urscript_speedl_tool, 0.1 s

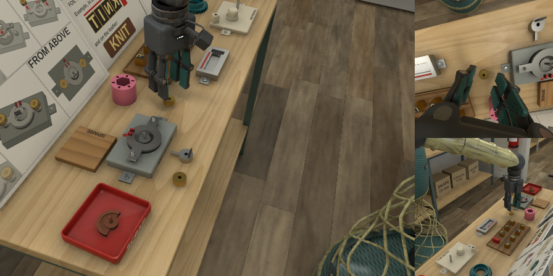R -35 507 628, 0 100 0, -72 1 -69, 43. Camera 567, 6 73 68, 100 -8 0

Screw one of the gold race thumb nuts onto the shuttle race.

speedl(in_tool([-0.001, -0.002, 0.033, -0.02, 0.01, -0.07]), a=5)
rq_move(158)
